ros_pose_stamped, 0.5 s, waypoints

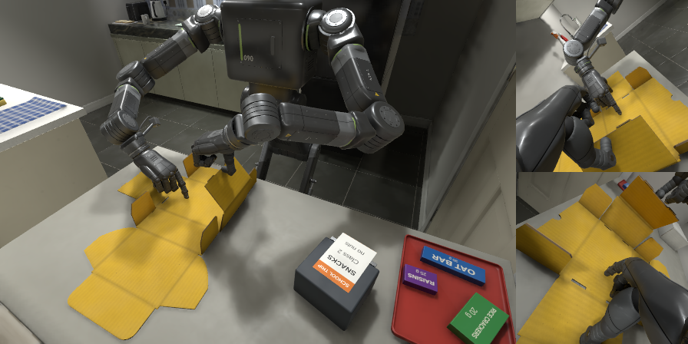R 472 -95 13, 1 1 -100, -4 100 1, 72, tips 15 -13 122, 15 104 124, 6 44 74, -10 40 66, -21 39 60. L 457 73 142, 1 -20 -98, -5 98 -20, 28, tips 16 -17 106, 16 -77 108, 6 -44 74, -10 -40 66, -22 -39 60. Base. Camera 860 433 537, -68 -39 -62, -48 88 -3
right_pose: {position: {x: 0.4720, y: -0.0953, z: 0.0126}, orientation: {x: -0.019, y: 1.000, z: 0.005, w: 0.005}}
right_gripper: {position: 0.0722}
right_thumb: {thumb_x: 0.0149, thumb_y: -0.0133, thumb_z: 0.1224}
right_index: {index_x: 0.0153, index_y: 0.1042, index_z: 0.1238}
right_middle: {middle_x: 0.0059, middle_y: 0.0437, middle_z: 0.0739}
right_ring: {ring_x: -0.0099, ring_y: 0.0404, ring_z: 0.0662}
right_little: {little_x: -0.0211, little_y: 0.0392, little_z: 0.0595}
left_pose: {position: {x: 0.4568, y: 0.0733, z: 0.1416}, orientation: {x: -0.027, y: 0.994, z: -0.102, w: 0.002}}
left_gripper: {position: 0.0277}
left_thumb: {thumb_x: 0.0158, thumb_y: -0.0175, thumb_z: 0.1063}
left_index: {index_x: 0.0161, index_y: -0.0767, index_z: 0.1078}
left_middle: {middle_x: 0.0060, middle_y: -0.0436, middle_z: 0.0745}
left_ring: {ring_x: -0.0098, ring_y: -0.0398, ring_z: 0.0664}
left_little: {little_x: -0.0215, little_y: -0.0393, little_z: 0.0597}
base: {forward: 0.0000, left: 0.0000, turn_left: 0.000}

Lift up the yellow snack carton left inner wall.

right_pose: {position: {x: 0.4703, y: -0.0975, z: -0.0020}, orientation: {x: -0.018, y: 1.000, z: -0.001, w: 0.002}}
right_gripper: {position: 0.0569}
right_thumb: {thumb_x: 0.0149, thumb_y: -0.0008, thumb_z: 0.1254}
right_index: {index_x: 0.0144, index_y: 0.0912, index_z: 0.1265}
right_middle: {middle_x: 0.0058, middle_y: 0.0437, middle_z: 0.0738}
right_ring: {ring_x: -0.0100, ring_y: 0.0406, ring_z: 0.0662}
right_little: {little_x: -0.0216, little_y: 0.0394, little_z: 0.0592}
left_pose: {position: {x: 0.4582, y: 0.0463, z: 0.1615}, orientation: {x: -0.034, y: 0.994, z: -0.102, w: 0.002}}
left_gripper: {position: 0.0281}
left_thumb: {thumb_x: 0.0157, thumb_y: -0.0170, thumb_z: 0.1057}
left_index: {index_x: 0.0156, index_y: -0.0762, index_z: 0.1079}
left_middle: {middle_x: 0.0060, middle_y: -0.0436, middle_z: 0.0746}
left_little: {little_x: -0.0214, little_y: -0.0394, little_z: 0.0597}
base: {forward: 0.0000, left: -0.0001, turn_left: -0.001}
